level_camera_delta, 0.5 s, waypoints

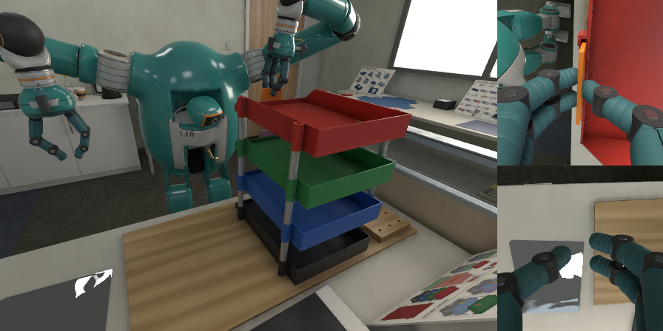R -403 236 505, 5 100 3, 88 -6 47, 15, tips 0 -17 145, 12 16 146, -12 16 146. L 72 128 725, -15 99 4, 44 10 -89, 0, tips 0 8 145, 12 -7 146, -12 -7 146. Base. Camera 516, 1 46 89, 100 -2 0

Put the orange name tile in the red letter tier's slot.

R500500500t500500500i500500500m500501500 L501506500505500491501t500476485i500519490m500519490 B500500500
